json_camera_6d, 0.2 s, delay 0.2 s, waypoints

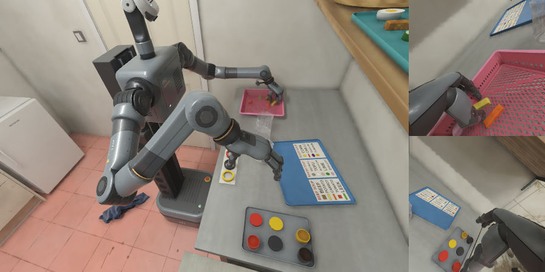R 129 78 499, 14 71 69, 98 2 -22, 96, tips 17 -13 122, 29 106 123, 6 107 125, -18 107 121. L 477 -232 1253, 12 72 69, -80 -34 50, 13, tips 17 -26 124, 25 -66 125, 6 -44 75, -13 -40 67. Base. Camera 780, -13 -71 -69
{"right": {"position": [0.129, 0.078, 0.499], "rotation": [0.172, -0.702, 0.691, 0.976, 0.025, -0.218], "gripper": 0.096, "thumb": [0.017, -0.013, 0.122], "index": [0.029, 0.106, 0.123], "middle": [0.006, 0.107, 0.125], "ring": [-0.018, 0.107, 0.121]}, "left": {"position": [0.477, -0.232, 1.253], "rotation": [-0.592, 0.607, -0.530, -0.797, -0.341, 0.499], "gripper": 0.013, "thumb": [0.017, -0.026, 0.124], "index": [0.025, -0.066, 0.125], "middle": [0.006, -0.044, 0.075], "ring": [-0.013, -0.040, 0.067]}, "base": [0.000, 0.000, 0.000]}

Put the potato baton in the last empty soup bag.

{"right": {"position": [0.130, 0.077, 0.499], "rotation": [0.173, -0.701, 0.692, 0.975, 0.025, -0.219], "gripper": 0.096, "thumb": [0.017, -0.013, 0.122], "index": [0.029, 0.106, 0.124], "middle": [0.006, 0.107, 0.125], "ring": [-0.018, 0.107, 0.121]}, "left": {"position": [0.477, -0.231, 1.254], "rotation": [-0.590, 0.618, -0.520, -0.797, -0.340, 0.500], "gripper": 0.006, "thumb": [0.017, -0.031, 0.124], "index": [0.024, -0.062, 0.125], "middle": [0.006, -0.044, 0.074], "ring": [-0.013, -0.040, 0.066]}, "base": [0.000, 0.000, 0.000]}
